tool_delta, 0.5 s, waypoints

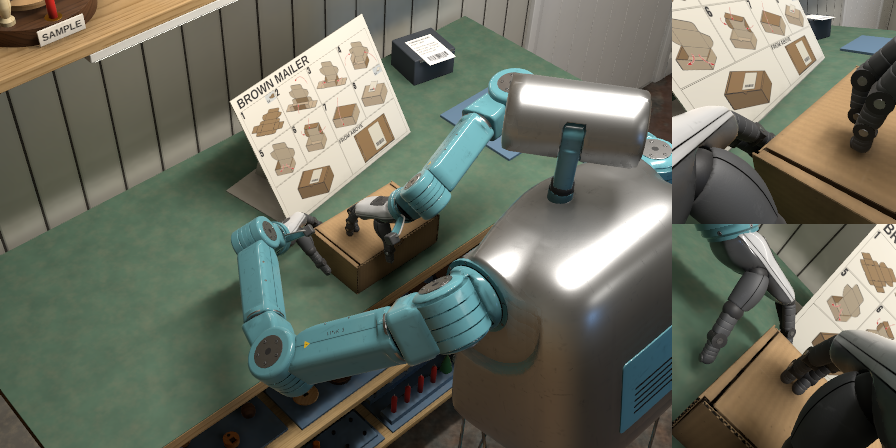R 58 1327 1325, -3 100 4, -71 -5 70, 85, tips 15 -3 125, 21 97 126, 4 96 125. L -36 1374 1356, 61 79 7, 12 -1 -99, 96, tips 15 11 123, 21 -104 124, 4 -104 126. Base. Camera 2197, 0 69 72, 100 1 0

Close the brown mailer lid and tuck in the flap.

R501499507501500500499t500500500i500500500m500497500 L500500500t500500501i500500500m500500500 B500500500
